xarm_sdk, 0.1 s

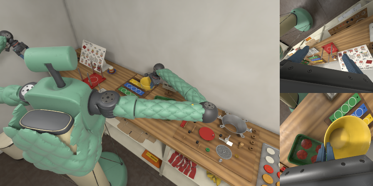R 520 -440 221, 3 25 -97, 86 49 15, 5. L 520 639 424, 12 -41 -91, 96 29 0, 110. Base. Camera -454 -516 1098, 70 13 -70, 17 -99 -1
right.set_servo_cartesian([519.6, -440.0, 221.0, 170.9, -11.6, 121.6])
right.set_gripper_position(37)
left.set_servo_cartesian([519.8, 639.1, 423.9, -179.8, 25.2, 106.6])
left.set_gripper_position(850)
base.move(0.0, 0.0, 0.0)

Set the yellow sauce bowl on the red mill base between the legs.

right.set_servo_cartesian([534.4, -386.7, 229.8, 170.4, -11.8, 121.8])
right.set_gripper_position(2)
